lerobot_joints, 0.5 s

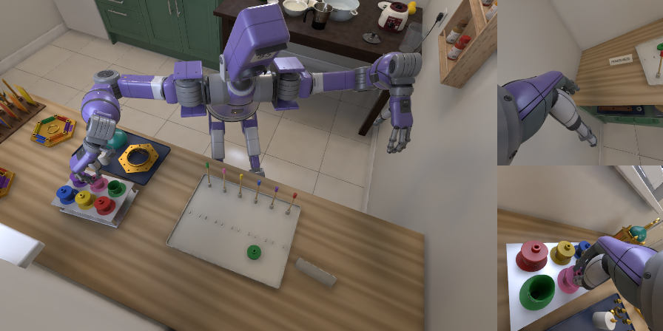R joints 138 111 -89 123 56 -95 76, 344 -553 122, 0 0 -100, 36 -93 0, 8, tips 15 35 124, 24 57 125, 6 58 125, -10 44 55. L joints 140 91 -57 106 93 -99 16, 412 441 300, 0 0 -100, -100 0 0, 96, tips 15 12 123, 21 -106 124, 4 -106 125, -13 -107 122. Torso joints 263. Base. Camera 904 -128 944, -55 13 -83, 15 99 5
{"right_j1.pos": 137.8, "right_j2.pos": 110.8, "right_j3.pos": -88.9, "right_j4.pos": 123.4, "right_j5.pos": 56.3, "right_j6.pos": -94.9, "right_j7.pos": 76.3, "right_grip.pos": 8, "right_thumb_x.pos": 15.1, "right_thumb_y.pos": 34.8, "right_thumb_z.pos": 124.2, "right_index_x.pos": 24.2, "right_index_y.pos": 57.0, "right_index_z.pos": 125.1, "right_middle_x.pos": 5.9, "right_middle_y.pos": 57.7, "right_middle_z.pos": 125.1, "right_ring_x.pos": -9.9, "right_ring_y.pos": 43.6, "right_ring_z.pos": 55.3, "left_j1.pos": 139.8, "left_j2.pos": 90.9, "left_j3.pos": -57.4, "left_j4.pos": 106.4, "left_j5.pos": 92.9, "left_j6.pos": -98.6, "left_j7.pos": 15.9, "left_grip.pos": 100, "left_thumb_x.pos": 15.0, "left_thumb_y.pos": 12.0, "left_thumb_z.pos": 123.1, "left_index_x.pos": 21.1, "left_index_y.pos": -105.7, "left_index_z.pos": 124.2, "left_middle_x.pos": 4.0, "left_middle_y.pos": -106.2, "left_middle_z.pos": 125.3, "left_ring_x.pos": -12.5, "left_ring_y.pos": -106.9, "left_ring_z.pos": 121.5, "t1.pos": 262.8, "forward.pos": 0.0, "left.pos": 0.0, "turn_left.pos": 0.0}

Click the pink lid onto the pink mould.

{"right_j1.pos": 138.4, "right_j2.pos": 109.0, "right_j3.pos": -84.1, "right_j4.pos": 122.9, "right_j5.pos": 58.9, "right_j6.pos": -98.8, "right_j7.pos": 73.6, "right_grip.pos": 30, "right_thumb_x.pos": 15.0, "right_thumb_y.pos": 22.0, "right_thumb_z.pos": 124.3, "right_index_x.pos": 24.1, "right_index_y.pos": 71.0, "right_index_z.pos": 125.1, "right_middle_x.pos": 5.9, "right_middle_y.pos": 70.7, "right_middle_z.pos": 125.1, "right_ring_x.pos": -9.9, "right_ring_y.pos": 41.6, "right_ring_z.pos": 61.3, "left_j1.pos": 139.8, "left_j2.pos": 90.9, "left_j3.pos": -57.4, "left_j4.pos": 106.4, "left_j5.pos": 92.9, "left_j6.pos": -98.6, "left_j7.pos": 15.9, "left_grip.pos": 100, "left_thumb_x.pos": 15.0, "left_thumb_y.pos": 12.0, "left_thumb_z.pos": 123.1, "left_index_x.pos": 21.1, "left_index_y.pos": -105.7, "left_index_z.pos": 124.2, "left_middle_x.pos": 4.0, "left_middle_y.pos": -106.2, "left_middle_z.pos": 125.3, "left_ring_x.pos": -12.5, "left_ring_y.pos": -106.9, "left_ring_z.pos": 121.5, "t1.pos": 263.0, "forward.pos": 0.0, "left.pos": 0.2, "turn_left.pos": 0.0}
